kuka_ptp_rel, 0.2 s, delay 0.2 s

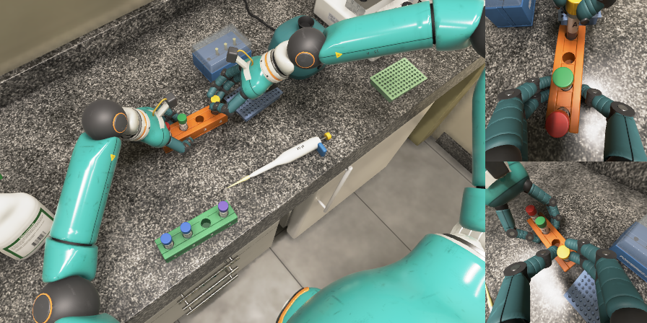R joints -38 142 55 102 -55 19 -103, 594 -142 79, 47 54 -70, 75 -66 -1, 10, tips 0 -19 145, 12 6 146, -12 10 146. L joints 91 32 -39 76 -99 79 -131, 604 -51 21, 6 -59 -81, -100 2 -10, 39, tips 0 28 145, 12 -28 146, -12 -28 146. Torso joints 381. Camera 160 147 792, 35 -30 -89, -62 -79 2

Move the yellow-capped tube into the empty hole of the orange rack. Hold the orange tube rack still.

R: PTP_REL {A1 1.07, A2 0.22, A3 0.17, A4 -0.25, A5 0.28, A6 0.99, A7 0.59}
R: GRIP(0.0)
L: PTP_REL {A1 0.03, A2 -0.04, A3 0.00, A4 -0.15, A5 0.02, A6 0.00, A7 -0.09}
L: GRIP(23.7)
